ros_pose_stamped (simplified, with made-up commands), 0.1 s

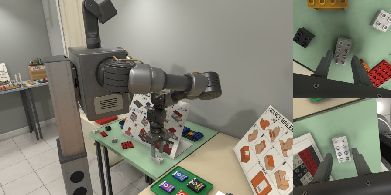R 272 -157 48, 0 0 -100, -96 -27 0, 42. L 462 364 48, 0 -1 -100, -72 -69 0, 41. Base. Camera -149 -932 652, 41 85 -33, 89 -45 -4
right_pose: {position: {x: 0.2718, y: -0.1570, z: 0.0479}, orientation: {x: 0.796, y: -0.605, z: -0.002, w: 0.000}}
right_gripper: {position: 0.0415}
left_pose: {position: {x: 0.4622, y: 0.3635, z: 0.0483}, orientation: {x: 0.920, y: -0.393, z: 0.001, w: 0.003}}
left_gripper: {position: 0.0406}
base: {forward: 0.0000, left: 0.0000, turn_left: 0.000}

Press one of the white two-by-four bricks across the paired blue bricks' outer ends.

right_pose: {position: {x: 0.2719, y: -0.1576, z: 0.0474}, orientation: {x: 0.796, y: -0.606, z: -0.002, w: 0.000}}
left_pose: {position: {x: 0.4622, y: 0.3628, z: 0.0483}, orientation: {x: 0.920, y: -0.392, z: 0.002, w: 0.002}}
